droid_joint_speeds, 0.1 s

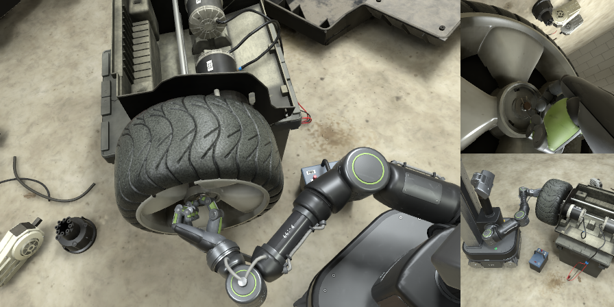R joints 104 -22 91 76 -159 -101 -19, 473 230 424, 79 -60 11, 59 72 -36, 2, tips 18 36 99, 23 58 95, 7 50 65, -12 46 59, -26 45 54. Torso joints 32. Camera 172 295 1119, 42 -23 -88, -63 -77 -10

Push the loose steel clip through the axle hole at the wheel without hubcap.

[0.00, 0.00, 0.00, 0.00, 0.00, 0.00, 0.00, 1.00, 0.000, 0.000, 0.000, 0.000, 0.000, 0.000, 0.000, 0.000, 0.000, 0.000, 0.000, 0.000, 0.000, 0.000, 0.000, 0.000]
